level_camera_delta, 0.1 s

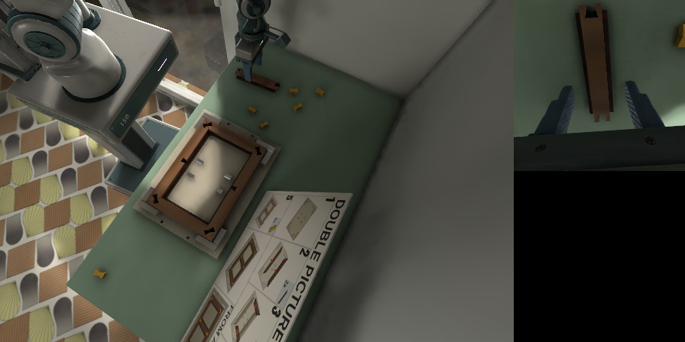R -14 628 540, -1 100 -1, -43 -1 -90, 54. Base. Camera 1522, -1 94 33, 100 1 0

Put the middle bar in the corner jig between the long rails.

R501502501500500500500 B500500500
